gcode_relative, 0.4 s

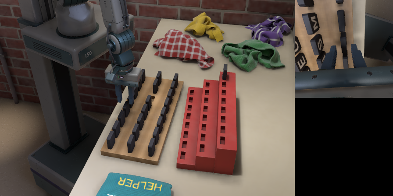R 389 -128 84, 1 0 -100, -94 -35 -1, 30. Base. Camera 1021 -840 821, -48 63 -61, 81 59 -3

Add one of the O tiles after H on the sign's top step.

G91 G1 X0.2 Y-0.8 Z-29.4
